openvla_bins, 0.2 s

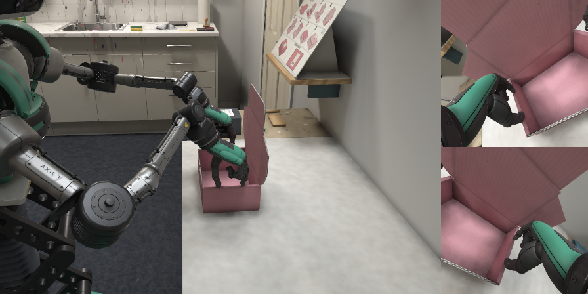R 26 92 1007, -1 90 44, 99 -4 10, 31, tips 15 16 124, 15 80 125, 7 44 74, -10 40 66, -21 39 59. L -2 -5 1208, -1 90 44, -99 4 -10, 32, tips 15 -15 124, 15 -80 125, 6 -44 75, -10 -40 67, -21 -39 60. Base. Camera 1415, 1 -90 -43

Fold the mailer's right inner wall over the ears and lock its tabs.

124 121 106 129 121 121 86 128 128 128 128 128 128 128 128 128 128 128 128 128 128 128 123 110 122 128 139 134 104 128 130 128 128 126 128 128 128 128 128 128 128 128 128 128 128 128 128
